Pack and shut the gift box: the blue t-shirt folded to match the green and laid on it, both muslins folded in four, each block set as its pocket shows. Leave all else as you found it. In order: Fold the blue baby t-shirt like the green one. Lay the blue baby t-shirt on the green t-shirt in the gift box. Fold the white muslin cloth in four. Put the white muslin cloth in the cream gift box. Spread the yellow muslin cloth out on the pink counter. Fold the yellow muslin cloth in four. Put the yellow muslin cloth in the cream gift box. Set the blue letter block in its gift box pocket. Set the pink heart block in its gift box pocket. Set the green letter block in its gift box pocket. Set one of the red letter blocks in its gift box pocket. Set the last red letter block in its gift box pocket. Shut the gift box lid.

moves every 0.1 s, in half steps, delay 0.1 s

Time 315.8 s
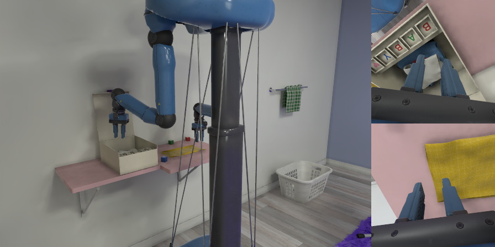C512 R522627692500600500418500442032e559559619 L406593599495600507401494513030e476559552

R518502510 B500511500
R515502510 B500510500
R514500509 B500508500
R512500507 B500507500
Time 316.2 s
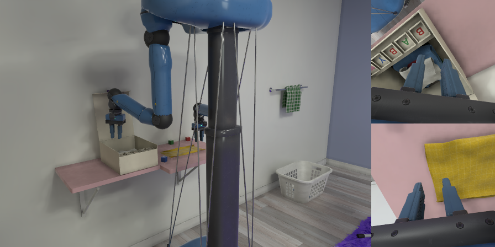C512 R521627692501600500418500442032e555559617 L403593596495600507401494513030e472559549

R511502506 B500506500
R510502503 B500504500
R509500502 B499503500
hold
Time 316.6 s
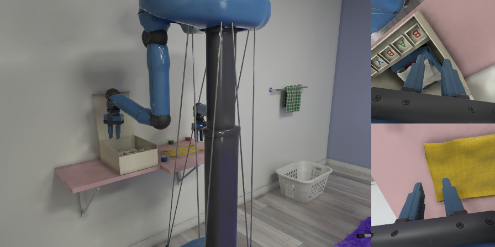C512 R521627692501600500418500442032e553559617 L401593595495600507401494513030e471559548

hold
hold
R501502498
hold
